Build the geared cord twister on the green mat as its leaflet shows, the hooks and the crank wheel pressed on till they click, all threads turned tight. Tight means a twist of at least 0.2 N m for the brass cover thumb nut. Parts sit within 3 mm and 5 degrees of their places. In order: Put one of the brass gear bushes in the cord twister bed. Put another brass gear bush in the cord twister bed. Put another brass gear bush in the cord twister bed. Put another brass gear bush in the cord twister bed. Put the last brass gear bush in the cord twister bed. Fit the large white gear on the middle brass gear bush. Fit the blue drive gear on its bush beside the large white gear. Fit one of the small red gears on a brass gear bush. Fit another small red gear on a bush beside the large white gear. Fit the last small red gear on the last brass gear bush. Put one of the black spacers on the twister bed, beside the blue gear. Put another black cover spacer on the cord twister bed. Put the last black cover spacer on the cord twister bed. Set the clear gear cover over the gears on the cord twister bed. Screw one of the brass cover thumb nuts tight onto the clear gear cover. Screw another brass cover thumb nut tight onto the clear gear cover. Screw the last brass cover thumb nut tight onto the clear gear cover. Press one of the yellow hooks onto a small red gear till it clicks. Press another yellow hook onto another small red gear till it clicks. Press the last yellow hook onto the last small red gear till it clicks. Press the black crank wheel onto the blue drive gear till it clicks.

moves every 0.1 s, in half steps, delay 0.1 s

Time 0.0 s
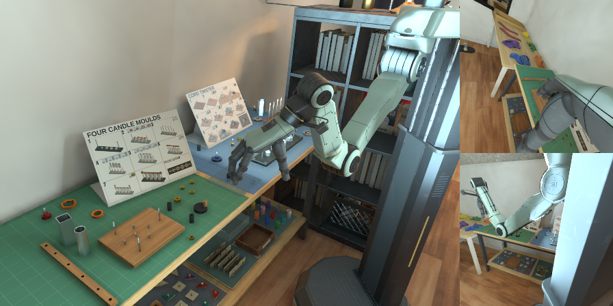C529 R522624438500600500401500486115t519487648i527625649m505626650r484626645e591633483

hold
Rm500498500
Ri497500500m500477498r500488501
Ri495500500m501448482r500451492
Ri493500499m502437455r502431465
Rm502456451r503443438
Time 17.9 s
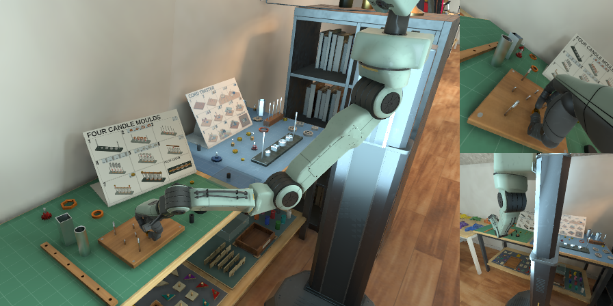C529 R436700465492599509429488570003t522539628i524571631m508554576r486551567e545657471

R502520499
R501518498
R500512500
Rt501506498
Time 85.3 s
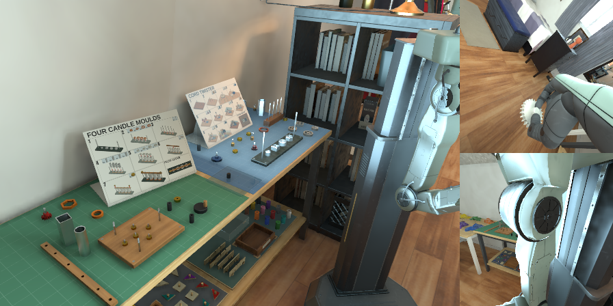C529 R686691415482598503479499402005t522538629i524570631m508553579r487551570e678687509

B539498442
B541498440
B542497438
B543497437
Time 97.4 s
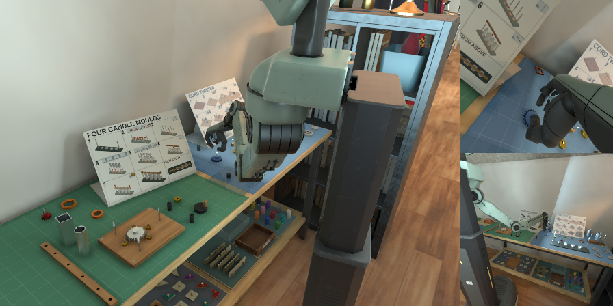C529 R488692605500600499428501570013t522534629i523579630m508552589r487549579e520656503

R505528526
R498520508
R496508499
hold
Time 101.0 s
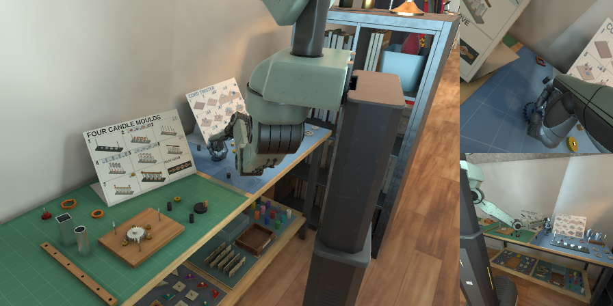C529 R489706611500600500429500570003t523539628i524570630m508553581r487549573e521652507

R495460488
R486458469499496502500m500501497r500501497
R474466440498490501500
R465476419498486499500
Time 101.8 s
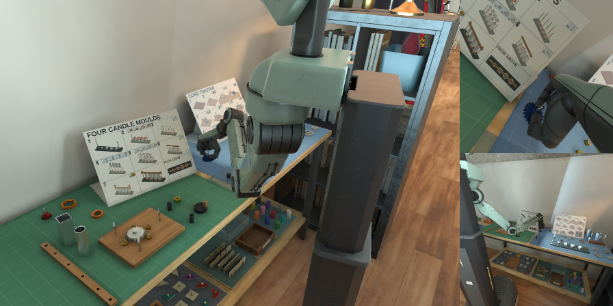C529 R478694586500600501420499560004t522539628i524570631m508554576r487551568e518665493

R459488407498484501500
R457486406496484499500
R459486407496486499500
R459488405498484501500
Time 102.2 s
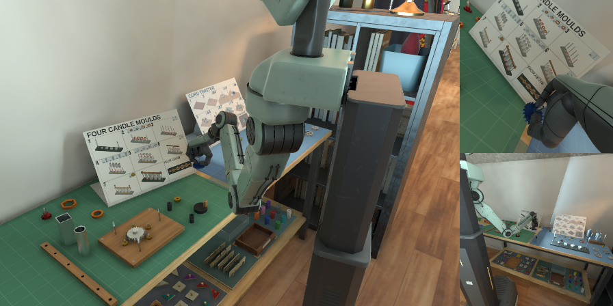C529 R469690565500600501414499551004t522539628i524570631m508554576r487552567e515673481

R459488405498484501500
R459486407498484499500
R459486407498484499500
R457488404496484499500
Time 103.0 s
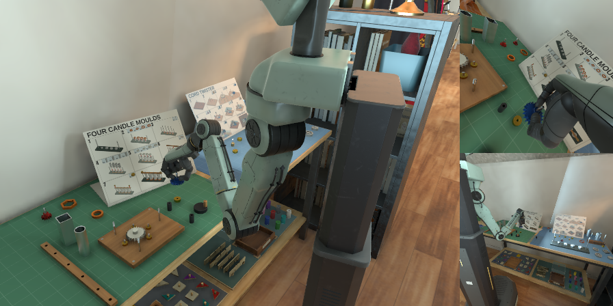C529 R451684523500600501405499530004t522539628i524570631m508554576r487552567e512682461

R459488407498484501500
R459488405498484501500
R459490407498484501500
R459498407498484499500
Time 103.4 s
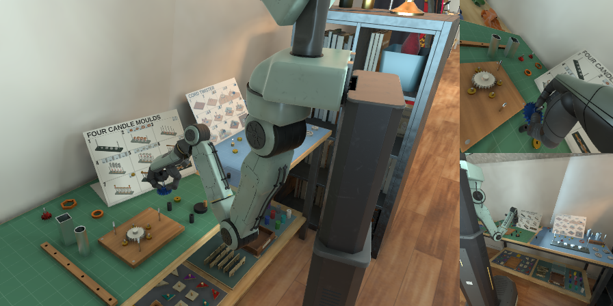C529 R442681502500600501402499519004t522539628i524570631m508554576r487552567e510684453

R459508407498486499500
R463526414498486501500t500506498i501493496
R470546431498488501500
R480554455498492501500
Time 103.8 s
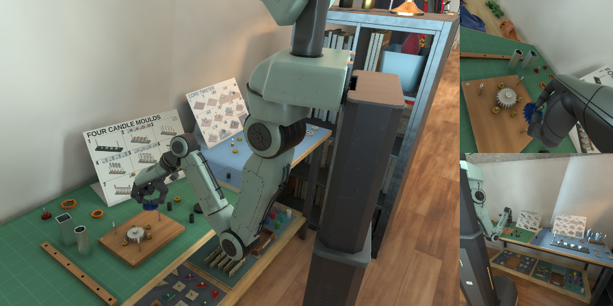C529 R434685483500600501400500508004t522539628i524570630m508554576r487552567e511685445

R490550478
R497538495
R500518500
hold
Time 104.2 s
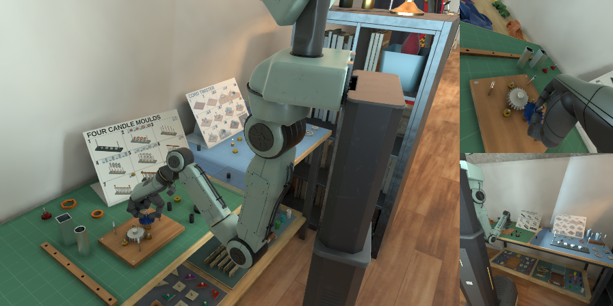C529 R432695479500600500400500506004t522539629i524570630m508554576r487552567e517687438

hold
R502506499500504500500
R505510497500508500500
R505510497
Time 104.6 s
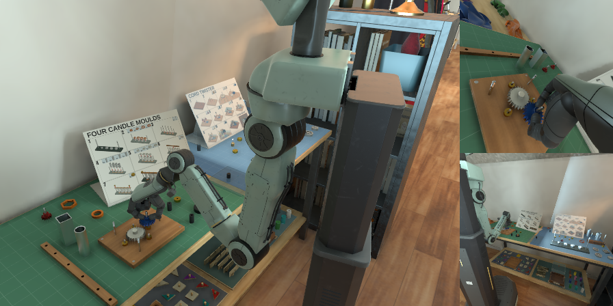C529 R432696478500600500400500508004t522539629i524570630m508554576r487552567e518687437

R501508498
R500508500
R500508500
R500508500
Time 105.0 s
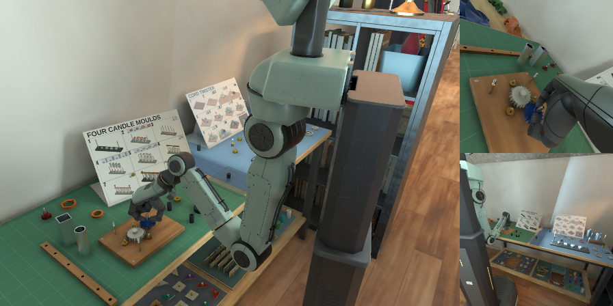C529 R432697478500600500400500509004t522539629i524570630m508554576r487552567e519687436

R500506500
R500506500
R500508500
R500508500
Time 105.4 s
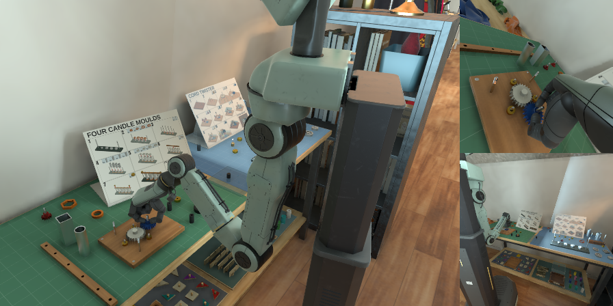C529 R432699478500600500400500509004t522539629i524570630m508554576r487552567e520687435

R500506500
R500504500
hold
hold
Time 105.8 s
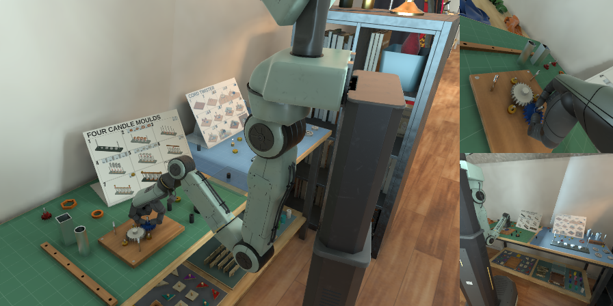C529 R432700478499600500400499509005t522538629i524570630m508554576r487552567e521687435

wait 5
Rt501503499i501496499
R502502501t500499500i500499500
Ri500501500
hold
Rt500499500i500501500
R500500500t500498500i500501500
Rt500494501i499505499m500500501r500500501
Rt500495500i499508500m500499506r500498505
Rt500498500m500500507r500499506
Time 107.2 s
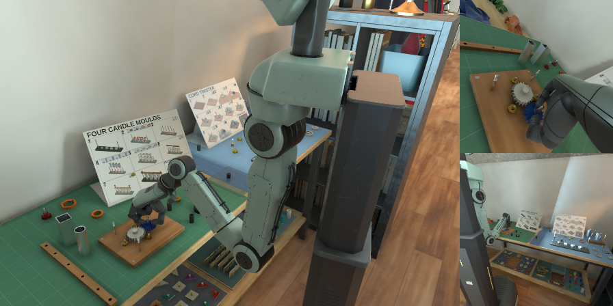C529 R432700478500600500400500509012t522533629i524575630m508554577r487551568e521687435

Rt500501500i499503501m500500507r500499506
R498490499m500500506r500499506
R498470499m500499505r500499505
R481454501i500499500m500499504r500499504
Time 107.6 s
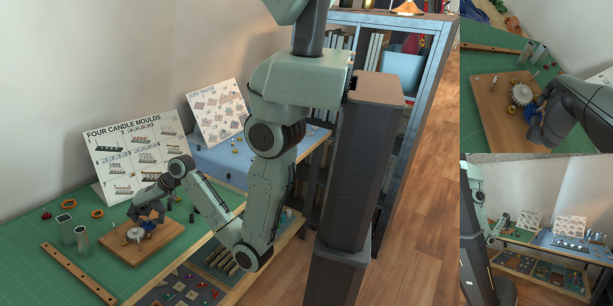C529 R432699478500600500400500509014t522533629i523580631m508554586r487549577e521687435

R453448503
R427456506
R408472507500502500500
R401484504
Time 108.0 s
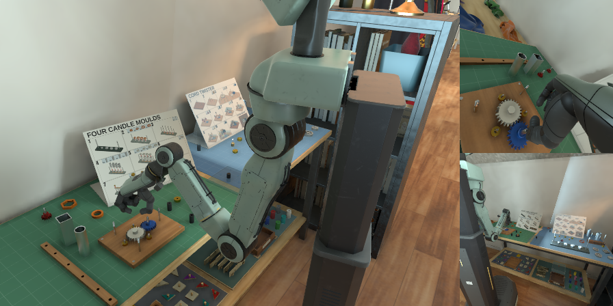C529 R420689479500600500400500509014t522533629i523579631m508553589r487548579e509685442

R401492504
R400496506
R400496506501502502500
R400496506
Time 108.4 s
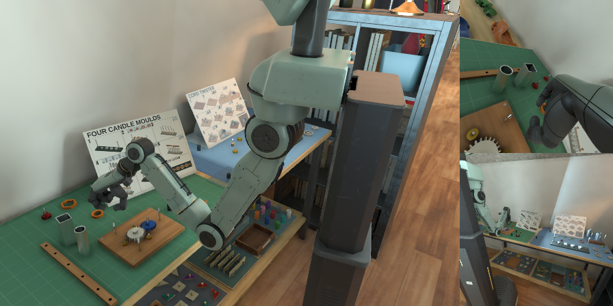C529 R398687480501600500401501510014t522533629i523579631m508553589r487548579e492680449

R400496506
R400498506501502502500
R400504506
R408516507
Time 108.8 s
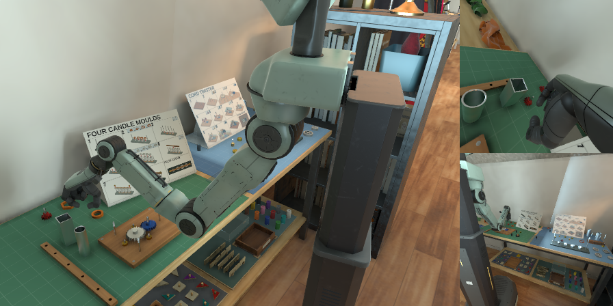C529 R376687481501600500401501511014t522533629i523579631m508553589r487548579e477671453

R421532506501502502500
R445540503
R475542501
R493532502
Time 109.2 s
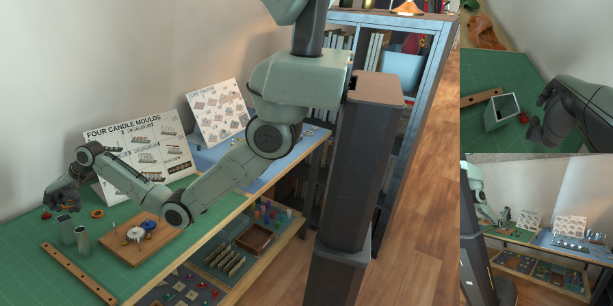C529 R360693482501600500401501512013t522533629i523579631m508553589r487548579e466664454

R499516502
R502506501
hold
hold
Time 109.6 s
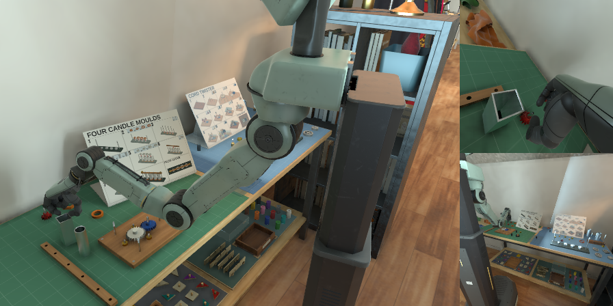C529 R360697483500600500401500512013t522533629i523579631m508553589r487548579e467665454

R500514500
R498530499
R498534499
R500530500499500502500
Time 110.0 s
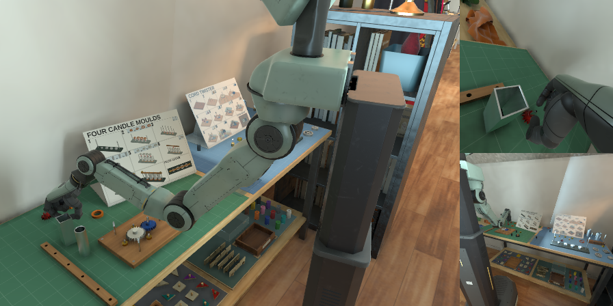C529 R360701483500600500401500512013t522533629i523579631m508553589r487548579e468665453

R502526501
R500520500
R500514500
R500510500
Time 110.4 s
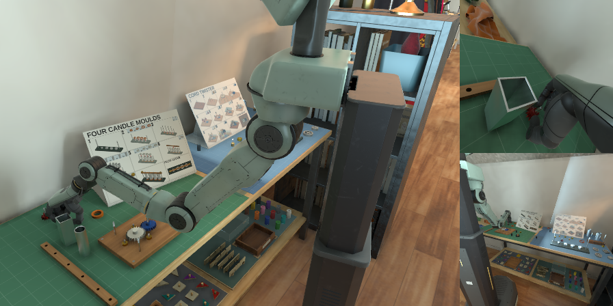C529 R360706483499600500401499512013t522533629i523579631m508553589r487548579e469666453

hold
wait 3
Rt500502500i500498500
Rt501505500i501495500
Ri501495500
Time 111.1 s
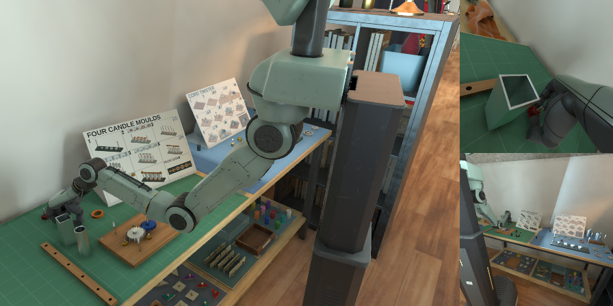C529 R360707483499600500401499512013t522533629i523578631m508553589r487548579e469667453

Ri501495500
Rt500502500i501495500
Ri500495500
Rt500499499i500499499
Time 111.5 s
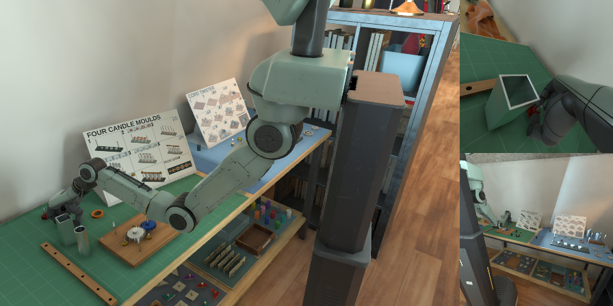C529 R360707483499600500401499512005t523538629i524572631m508553589r487548579e469667453

Rt500502497i500497497m500500498r500500498
Rt501505497i501495497m500500496r500500496
Rt500503499i500498499
Ri500498500m500500496r500500496
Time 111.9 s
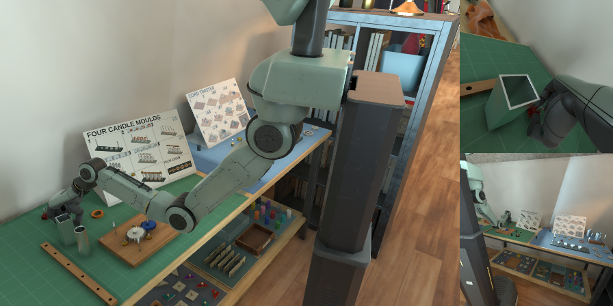C529 R360707483499600500401499512005t522538628i524571630m508553587r487549577e469667453

Rm500500496r500500497
R500496500t500503499i500497499m500500496r500500497
R500490500i501496499m500500496r500501497
R502482501
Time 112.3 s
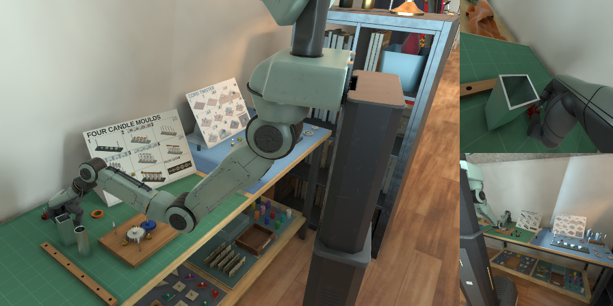C529 R360707483499600500401499512005t522538628i524571631m508553582r487549573e469667453

R506466500
R519454499
R548450500500502500500t501504499i500496498r500501499
R578452498499504498500t501505499m500501499r500501498
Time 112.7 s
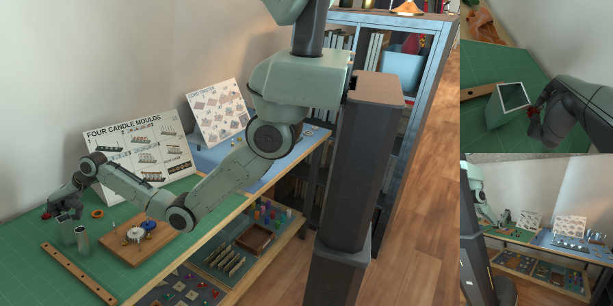C529 R362700483499600500401499512005t522538628i525570631m508553579r487550571e470667453

R593456496499504498500t501506498i501495497m500501498
R596462493499504498500t501506498i501494497m500501498r500501498
R596468484499504498500t501507498i501493497m500500498
R597474474t501507497
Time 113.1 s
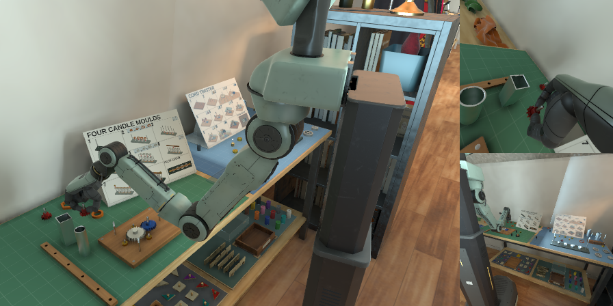C529 R381689481498600500401498516004t522538628i524570631m508554577r487551569e481674451

R593482461499502498500
R589488447499504498500t501507497i501493496
R583496437499504496500
R575508430499504496500
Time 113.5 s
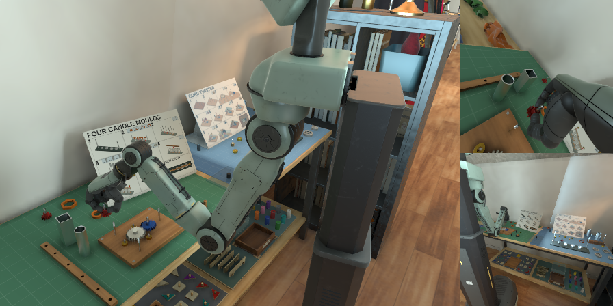C529 R401685473498600500402498518004t522538628i524570631m508554576r487551568e495681445

R565526436
R553540449499502498500
R532546470
R512542487
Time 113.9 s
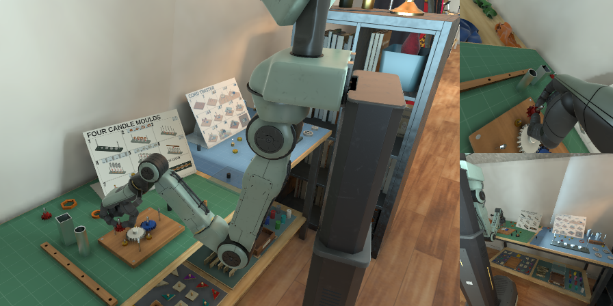C529 R416689460499600500402499521004t522538628i524570630m508554576r487551568e510686436

R501526496t501506498i501494497
Rt501503499i501496498
Ri501497498m500500501
Rr500500501
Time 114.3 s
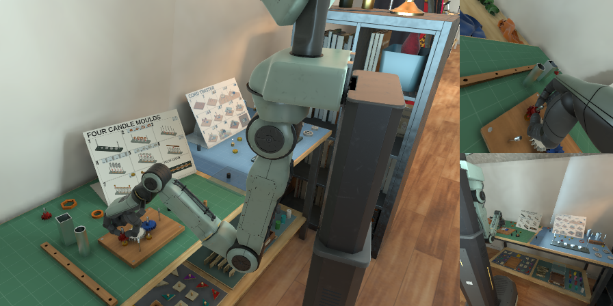C529 R417695458500600500402500521004t523538629i524570631m508554576r487551568e515687434

R502500501t500503499i500497499m500500502
hold
R499502502502506501500
R501504502501516502500
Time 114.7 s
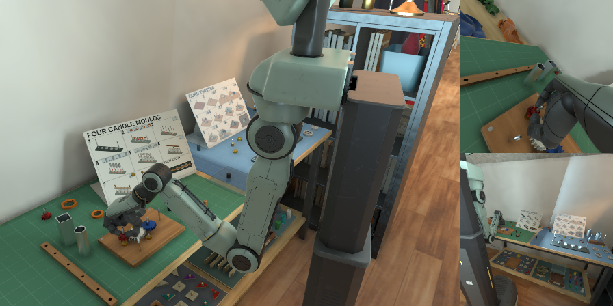C529 R418695458500600500402500521005t523538629i524571631m508554578r487551569e515687434

R501506502501516502500
R500508500501508502500i501496498r500499501
R500510500
R500508500
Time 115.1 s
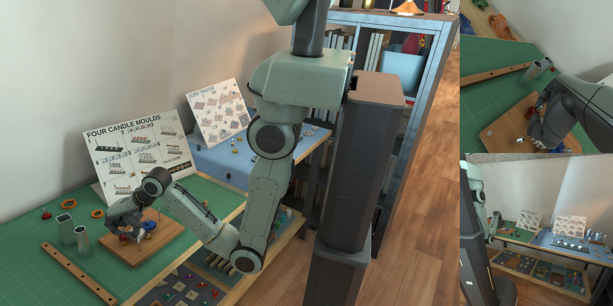C529 R418697458498600501405498530005t523538629i524570631m508554578r487551569e518687433

R500506500
R500506500
R500508500
R500508500
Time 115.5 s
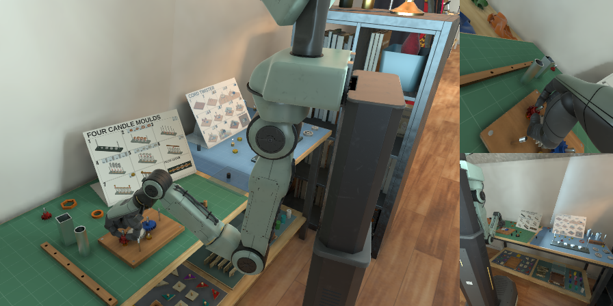C529 R418698458498600501405498530005t523538629i524570631m508554578r487550570e519687432

R500508500
R500508500
R500506500
hold
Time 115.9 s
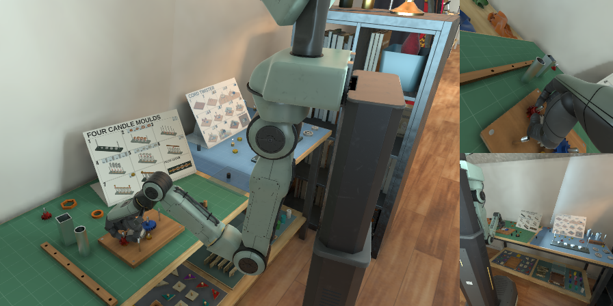C529 R417700458498600501405498530005t523538629i524570631m508554578r487550570e520687432

hold
Rt500502499i500498499
Rt500500501i500499500
Rt500499500i500501500
hold
Rt500499500i500501500
Rt500498500i500502500
Rt500494500i499506500
Rt500494500i499508500m500499505r500499505
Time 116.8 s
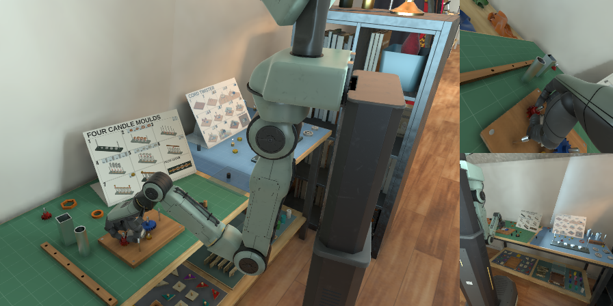C529 R417701458498600501405498530008t522536629i524572631m508554578r487550570e520687432

Rt500497500i499505500m500500507r500499506
Rm500500507r500499507
R499488502t500502500m499500506r500499505
R499468502t500503500
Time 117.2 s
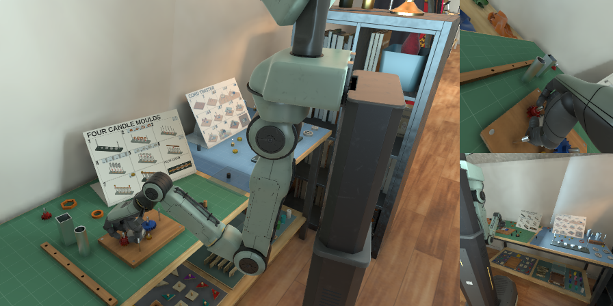C529 R417701458498600501405498530016t522531629i523579631m508553585r487549576e520687432

R486448506m500499503r500500502
R462434516501502498500r500500501
R437440530m500500501
R416462538501502498500
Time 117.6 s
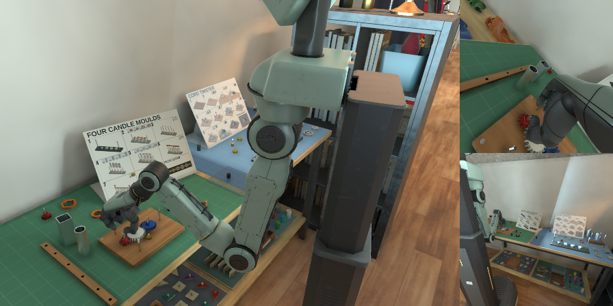C529 R414690460498600501405498531013t522533629i523579631m508552589r487549579e510686435

R406482543500504500500
R404494543
R404502543500502500500
R404508543500504500500
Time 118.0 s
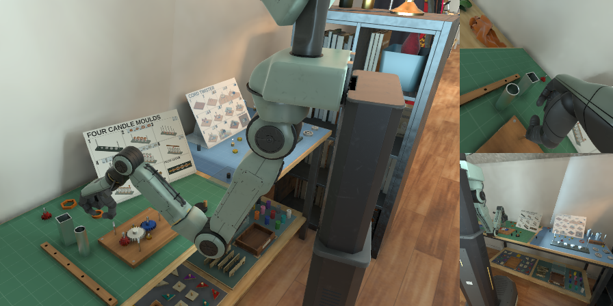C529 R394685469499600501405499532013t522534629i523579631m508552590r487548580e489680442

R404510545
R404512545
R406510543501504504500
R409510542
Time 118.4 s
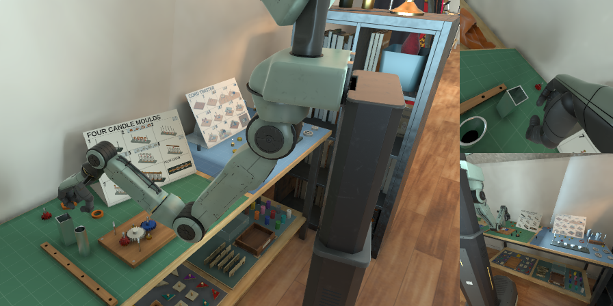C529 R372687479501600500406501534013t522534629i523579631m508552590r487548580e473670449

R412510539501502502500
R417510536501502502500
R421510535501504502500
R433512530
